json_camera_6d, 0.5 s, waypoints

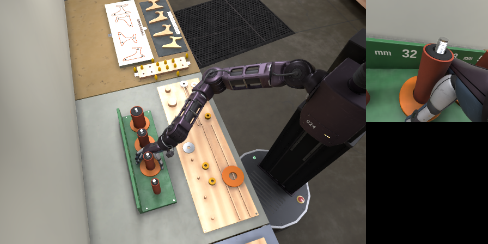R -138 176 1060, -13 84 53, -97 -20 9, 81, tips 15 -15 101, 18 90 104, 3 94 103, -10 95 100, -24 91 83. Base. Camera 1028, 1 -52 -85
{"arm": {"position": [-0.138, 0.176, 1.060], "rotation": [-0.187, 0.500, -0.845, -0.974, -0.204, 0.094], "gripper": 0.081, "thumb": [0.015, -0.015, 0.101], "index": [0.018, 0.090, 0.104], "middle": [0.003, 0.094, 0.103], "ring": [-0.010, 0.095, 0.100], "little": [-0.024, 0.091, 0.083]}, "base": [0.000, 0.000, 0.000]}

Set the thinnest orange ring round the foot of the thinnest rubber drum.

{"arm": {"position": [-0.138, 0.166, 1.045], "rotation": [-0.188, 0.505, -0.842, -0.974, -0.204, 0.095], "gripper": 0.081, "thumb": [0.013, -0.015, 0.101], "index": [0.018, 0.094, 0.102], "middle": [0.003, 0.094, 0.104], "ring": [-0.010, 0.094, 0.100], "little": [-0.024, 0.091, 0.083]}, "base": [0.000, 0.000, 0.000]}
